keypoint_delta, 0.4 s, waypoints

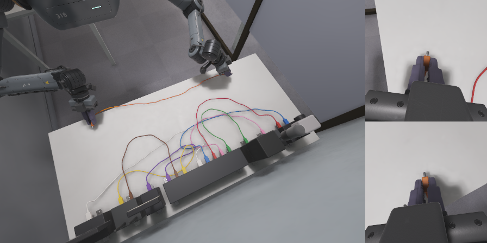R -419 749 270, 4 82 -57, -100 0 -6, 11. L 252 740 544, 57 82 6, 11 0 -99, 11. Base. Camera 794, 1 94 34, 100 -2 0

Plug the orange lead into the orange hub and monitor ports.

R510461441489498497511498499 L451469427492502477504502455 B500500500
